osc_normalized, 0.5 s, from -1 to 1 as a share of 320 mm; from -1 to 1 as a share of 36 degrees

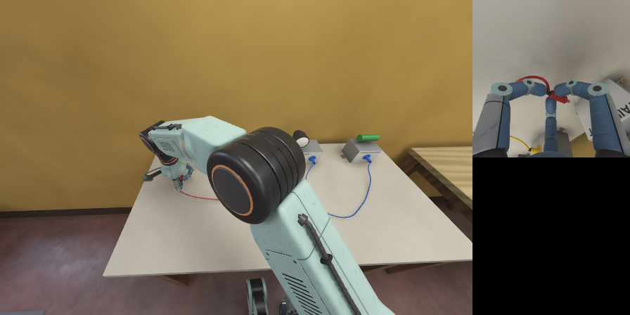R 450 415 47, 10 1 -100, 99 9 10, 14, tips 0 -16 132, 12 6 132, -13 7 133. Base. Head -2 46. Camera 67 207 582, 69 -3 -72, -4 -100 0

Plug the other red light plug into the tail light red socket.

[0.155, 0.050, -0.025, -0.007, -0.008, -0.104, 1.00, 0.000, 0.000, 0.000, 0.000, 0.000, 0.000, 0.000, 0.000, 0.000, 0.000, 0.000, 0.000, 0.000, 0.000]
